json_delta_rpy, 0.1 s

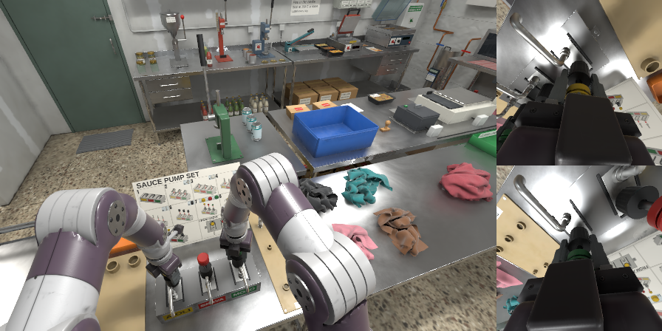R 418 -100 959, -1 0 -100, 42 91 0, 40. L 415 119 959, 0 0 -100, 76 65 0, 41. Base. Camera 24 -23 1698, 73 -21 -65, -28 -96 0

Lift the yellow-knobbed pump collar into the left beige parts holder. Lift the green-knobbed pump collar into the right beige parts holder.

{"right": {"position": {"x": 0.8, "y": -0.4, "z": 2.8}, "rotation": {"roll": 0.0, "pitch": 0.0, "yaw": 5.8}, "grip": 0.32}, "left": {"position": {"x": 0.1, "y": -0.2, "z": 2.9}, "rotation": {"roll": -0.1, "pitch": -0.1, "yaw": 5.9}, "grip": 0.35}}
